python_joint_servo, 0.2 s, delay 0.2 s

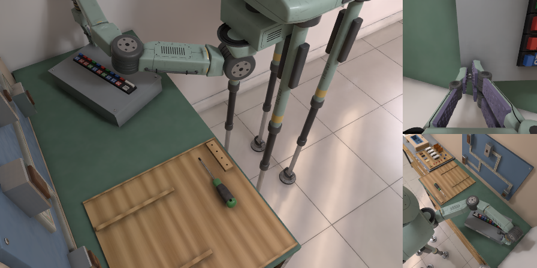R joints 16 101 79 75 82 103 159, 566 -485 94, 0 0 -100, 95 30 0, 7. Torso joints 560. Base. Camera 792 680 923, -32 -51 -80, -84 54 -1
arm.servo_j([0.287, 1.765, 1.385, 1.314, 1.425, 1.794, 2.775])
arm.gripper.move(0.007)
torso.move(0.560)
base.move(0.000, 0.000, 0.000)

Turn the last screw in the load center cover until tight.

arm.servo_j([0.287, 1.765, 1.385, 1.314, 1.426, 1.794, 2.786])
arm.gripper.move(0.018)
